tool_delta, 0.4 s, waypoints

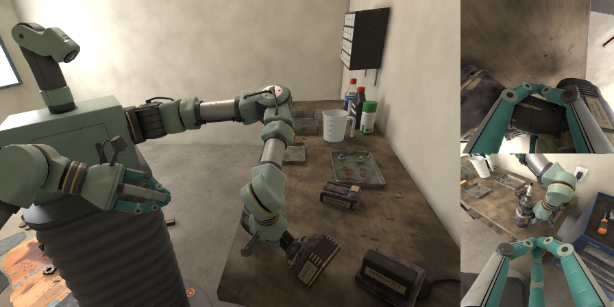R -177 306 423, 80 54 24, 2 38 -92, 0, tips 0 -8 147, 6 3 148, -6 3 148. L 57 535 505, 9 92 39, -98 1 20, 17, tips 0 7 146, 6 0 146, -29 -20 147. Camera 596, -5 45 89, 99 11 0

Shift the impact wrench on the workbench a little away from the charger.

R451527550494491517500t500505497i494496496m507497497 L513503527501500499499t500475482i468515471m530521483
